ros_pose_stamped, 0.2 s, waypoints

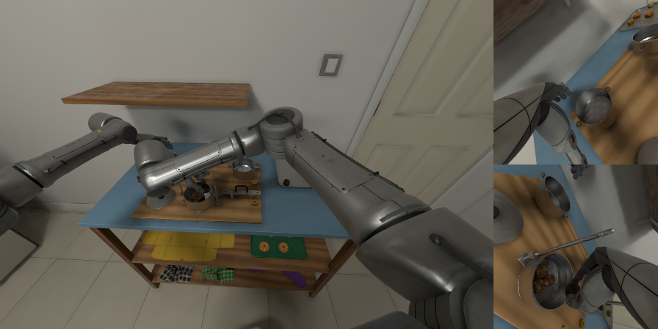R 606 35 101, -21 -42 -88, 95 -29 -9, 11, tips 15 30 134, 17 67 136, 7 47 72, -11 44 64. L 819 228 115, 1 -1 -100, -82 57 -1, 104, tips 6 32 120, 25 -134 120, 7 -133 121, -11 -135 117. Base. Head -14 38. Camera 140 -19 553, 76 -19 -62, -24 -97 0
right_pose: {position: {x: 0.6064, y: 0.0349, z: 0.1011}, orientation: {x: 0.773, y: 0.586, z: -0.217, w: 0.109}}
right_gripper: {position: 0.0105}
right_thumb: {thumb_x: 0.0152, thumb_y: 0.0303, thumb_z: 0.1340}
right_index: {index_x: 0.0170, index_y: 0.0668, index_z: 0.1358}
right_middle: {middle_x: 0.0069, middle_y: 0.0473, middle_z: 0.0717}
right_ring: {ring_x: -0.0107, ring_y: 0.0445, ring_z: 0.0641}
left_pose: {position: {x: 0.8192, y: 0.2278, z: 0.1151}, orientation: {x: -0.463, y: 0.886, z: -0.005, w: 0.002}}
left_gripper: {position: 0.1037}
left_thumb: {thumb_x: 0.0065, thumb_y: 0.0316, thumb_z: 0.1196}
left_index: {index_x: 0.0251, index_y: -0.1339, index_z: 0.1205}
left_middle: {middle_x: 0.0067, middle_y: -0.1335, middle_z: 0.1206}
left_ring: {ring_x: -0.0110, ring_y: -0.1346, ring_z: 0.1168}
base: {forward: 0.0000, left: 0.0000, turn_left: 0.000}
head: {pan: -0.241, tilt: 0.661}

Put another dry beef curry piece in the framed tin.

right_pose: {position: {x: 0.6051, y: 0.0352, z: 0.0712}, orientation: {x: 0.775, y: 0.583, z: -0.220, w: 0.105}}
right_gripper: {position: 0.0000}
right_thumb: {thumb_x: 0.0160, thumb_y: 0.0362, thumb_z: 0.1333}
right_index: {index_x: 0.0177, index_y: 0.0617, index_z: 0.1348}
right_middle: {middle_x: 0.0068, middle_y: 0.0472, middle_z: 0.0715}
right_ring: {ring_x: -0.0106, ring_y: 0.0445, ring_z: 0.0640}
left_pose: {position: {x: 0.8202, y: 0.2281, z: 0.1144}, orientation: {x: -0.463, y: 0.886, z: -0.005, w: 0.003}}
left_thumb: {thumb_x: 0.0064, thumb_y: 0.0327, thumb_z: 0.1188}
left_middle: {middle_x: 0.0066, middle_y: -0.1343, middle_z: 0.1203}
